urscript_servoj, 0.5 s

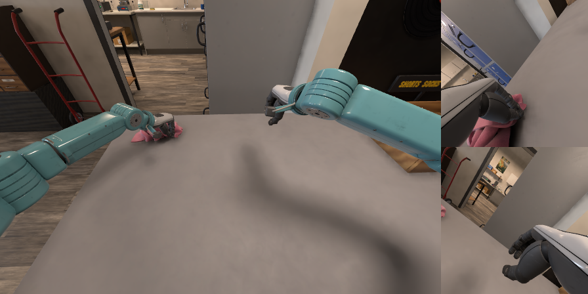R joints 89 42 -70 110 36 -75 68, 629 -151 999, 33 10 -94, 94 0 34, 25, tips 15 27 124, 21 67 126, 5 67 125. L joints 83 30 -76 58 70 -36 6, 738 201 838, 19 -9 -98, -90 38 -21, 0, tips 11 -45 124, 21 -43 123, 1 -52 126. Torso joints 225. Base. Head 0 43. Camera 186 0 1284, 73 0 -68, 0 -100 0
servoj([1.5584, 0.7295, -1.2220, 1.9242, 0.6291, -1.3040, 1.1844]) # right
rq_move(189) # right
set_thumb([0.015, 0.027, 0.124]) # right
set_index([0.021, 0.067, 0.126]) # right
set_middle([0.005, 0.067, 0.125]) # right
servoj([1.4422, 0.5320, -1.3269, 1.0153, 1.2202, -0.6303, 0.1037]) # left
rq_move(255) # left
set_thumb([0.011, -0.045, 0.124]) # left
set_index([0.021, -0.043, 0.123]) # left
set_middle([0.001, -0.052, 0.126]) # left
set_torso([0.225])
set_base([0.000, 0.000, 0.0000])
set_head([0.0002, 0.7489])

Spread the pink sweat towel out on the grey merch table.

servoj([1.4592, 0.5517, -1.3223, 1.0575, 1.2061, -0.6600, 0.1328]) # left
set_thumb([0.018, -0.076, 0.108]) # left
set_index([0.018, -0.028, 0.114]) # left
set_middle([0.005, -0.039, 0.119]) # left
